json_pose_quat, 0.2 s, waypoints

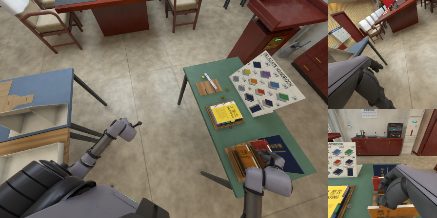R 459 -437 227, 49 24 -84, 36 -93 -5, 17, tips 15 30 125, 22 63 126, 5 63 126, -12 63 122, -32 64 109. L 290 339 75, 6 -2 -100, -31 -95 0, 96, tips 15 12 123, 26 -105 124, 5 -106 125, -16 -106 122, -40 -102 103. Base. Camera 212 25 878, 35 17 -92, 43 -90 0
{"right": {"position": [0.459, -0.437, 0.227], "rotation": [0.076, -0.943, -0.169, -0.276], "gripper": 0.017, "thumb": [0.015, 0.030, 0.125], "index": [0.022, 0.063, 0.126], "middle": [0.005, 0.063, 0.126], "ring": [-0.012, 0.063, 0.122], "little": [-0.032, 0.064, 0.109]}, "left": {"position": [0.290, 0.339, 0.075], "rotation": [0.004, 0.987, -0.158, 0.033], "gripper": 0.096, "thumb": [0.015, 0.012, 0.123], "index": [0.026, -0.105, 0.124], "middle": [0.005, -0.106, 0.125], "ring": [-0.016, -0.106, 0.122], "little": [-0.040, -0.102, 0.103]}, "base": [0.000, 0.000, 0.000]}

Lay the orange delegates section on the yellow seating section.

{"right": {"position": [0.428, -0.461, 0.225], "rotation": [0.027, -0.923, -0.276, -0.266], "ring": [-0.012, 0.064, 0.122]}, "left": {"rotation": [0.002, 0.987, -0.158, 0.033]}}
